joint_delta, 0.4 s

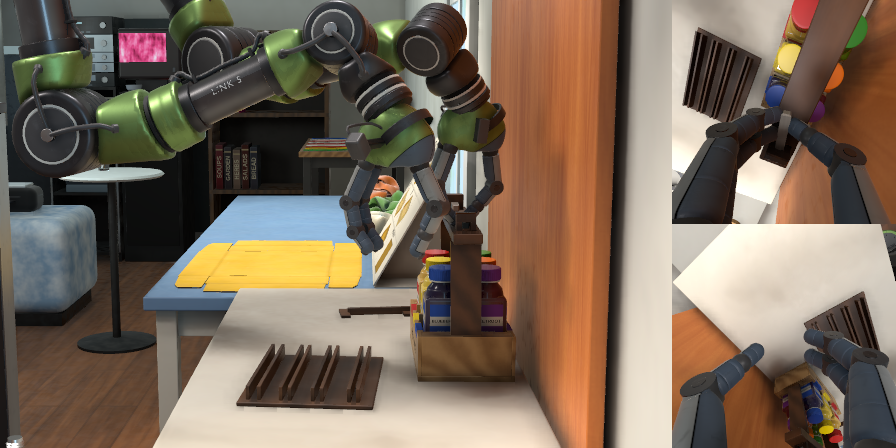R joints 8 1 113 -13 -78 -159, 513 -302 222, -1 2 -100, -87 50 2, 41, tips 0 -30 146, 12 28 147, -12 28 147. L joints -34 33 68 -29 -81 -134, 609 -67 221, -12 7 -99, 96 26 -9, 5, tips 0 12 145, 12 -9 147, -12 -12 146. Torso joints 773. Base. Camera 475 -1487 425, -2 99 -15, 100 2 0

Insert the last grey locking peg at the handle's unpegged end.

R500500500500500500501t500500500i500500500m500500500 L508492511540540440495t500489495i500512495m500510496 B500500500
